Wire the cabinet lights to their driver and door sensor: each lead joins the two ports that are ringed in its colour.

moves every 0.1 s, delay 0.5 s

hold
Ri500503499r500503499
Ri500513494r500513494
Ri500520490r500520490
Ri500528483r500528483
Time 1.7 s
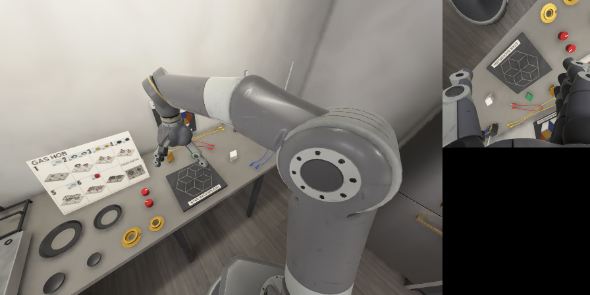C542 R459607353500600500402500519152t500408676i530590678m500590678r470590678e531532285

Ri500522485r500522485
Ri500512491r500512491
Ri500506494r500506494
hold
Rt500501500m500499500
R500502500500509500500t500509500m500491500
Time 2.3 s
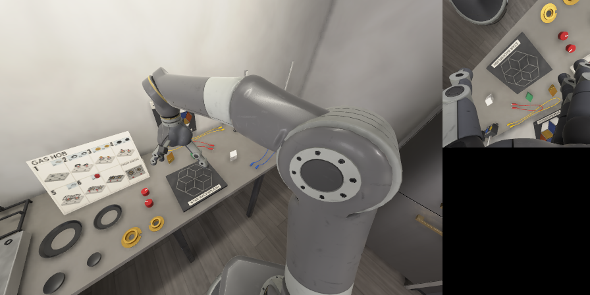C542 R459607353500600500402500519152t500408676i530610669m500590678r470610669e531532285

R500506500501524500500t500512500m500488500
R500509500501532500500t500511500m500489500
R500509500501534500500t500509499m500490499
R501510500501534499500t500508499m500489499
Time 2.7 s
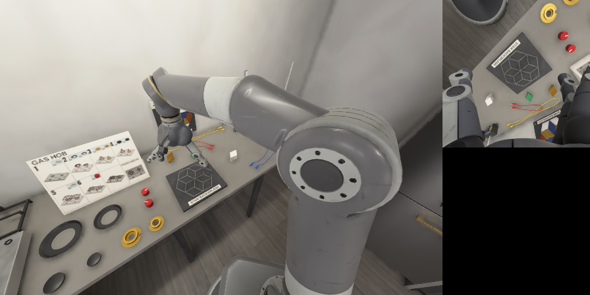C542 R459607353500600500402500519152t500407676i530621661m500590678r470621661e531532285

R501510500501534499500t500507500m500489500
R500509500501534500500t500506500m500488500
R500509500500534500500t500507500m500488500
R500509500500534499500t500508500m500488500
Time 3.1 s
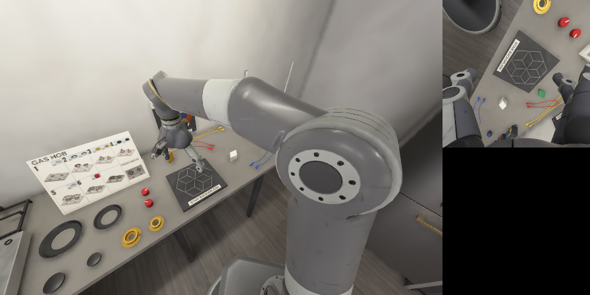C542 R459609353500600501412500548137t500418676i530619662m500578679r470619662e530532284

R500509500500534499500t500508500m500488500
R500509500500534499500t500509500m500488499
R500509500500534499500t500509500m500488494
R500510501500534499500t500509500m500488488
